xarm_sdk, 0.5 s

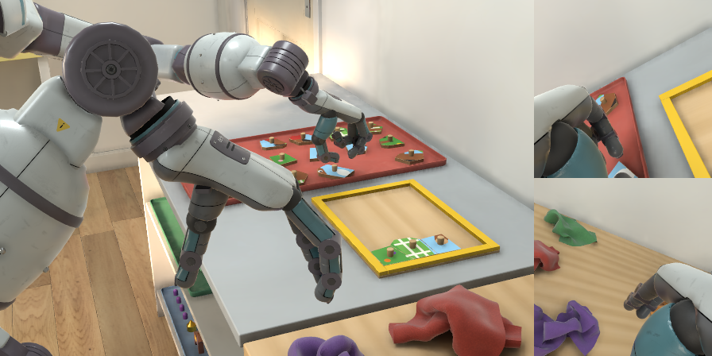R 681 -397 263, 0 0 -100, 100 0 0, 119, tips 21 -14 152, 30 130 154, 6 130 155. L 751 414 52, 4 1 -100, -82 -57 -4, 9, tips 24 -37 133, 26 -79 135, 9 -55 93. Base. Camera 787 -1026 654, -13 90 -41, 99 12 -4
right.set_servo_cartesian([681.2, -397.2, 263.5, 180.0, -0.1, 90.0])
right.set_gripper_position(850)
right.move_thumb(21.3, -13.5, 151.9)
right.move_index(30.0, 129.6, 153.6)
right.move_middle(5.7, 130.2, 154.5)
left.set_servo_cartesian([751.4, 414.2, 51.6, -177.8, -0.9, -55.6])
left.set_gripper_position(67)
left.move_thumb(24.3, -37.2, 133.3)
left.move_index(26.2, -79.5, 135.0)
left.move_middle(8.9, -54.6, 93.0)
base.move(0.0, 0.0, 0.0)

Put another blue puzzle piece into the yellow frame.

right.set_servo_cartesian([681.5, -397.4, 263.3, 180.0, -0.1, 90.0])
left.set_servo_cartesian([731.5, 447.1, 46.2, -178.1, -0.3, -49.0])
left.set_gripper_position(66)
left.move_thumb(24.0, -36.6, 132.9)
left.move_index(25.6, -79.0, 134.9)
left.move_middle(8.9, -54.7, 92.3)
